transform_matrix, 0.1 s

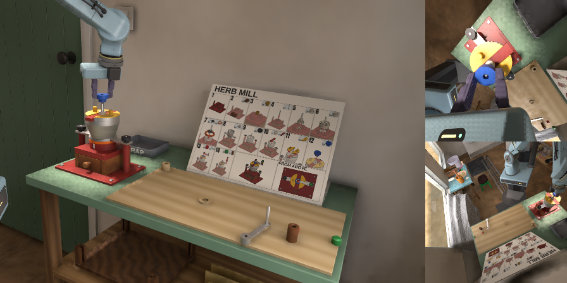R 414 431 234, -8 25 -96, 95 30 0, 34. Base. Camera 410 -625 429, 29 91 -30, 96 -28 7
matrix: -0.291 0.953 -0.082 0.414 0.920 0.303 0.250 0.431 0.263 -0.003 -0.965 0.234; gripper: 0.034
base: 0.000 0.000 0.000

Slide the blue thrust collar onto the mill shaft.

matrix: -0.291 0.953 -0.082 0.413 0.920 0.303 0.250 0.430 0.263 -0.003 -0.965 0.214; gripper: 0.000
